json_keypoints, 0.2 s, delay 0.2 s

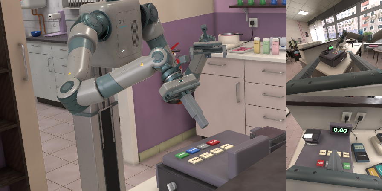R 731 -517 230, 65 -19 -73, -35 -93 -6, 0. L 508 30 332, 42 -90 -7, -91 -42 0, 128. Camera 1315 -1749 708, -53 81 -26, 85 53 -8
{"right": {"points": [652.2, -494.1, 317.9, 734.0, -508.1, 230.7, 727.0, -526.7, 229.5]}, "left": {"points": [457.9, 138.5, 340.7, 441.3, -1.3, 331.9, 575.5, 61.2, 332.0]}}

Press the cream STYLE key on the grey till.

{"right": {"points": [708.0, -484.8, 290.2, 775.2, -500.1, 191.5, 767.9, -518.8, 191.5]}, "left": {"points": [457.6, 138.4, 340.5, 440.9, -1.3, 331.9, 575.2, 61.0, 332.1]}}
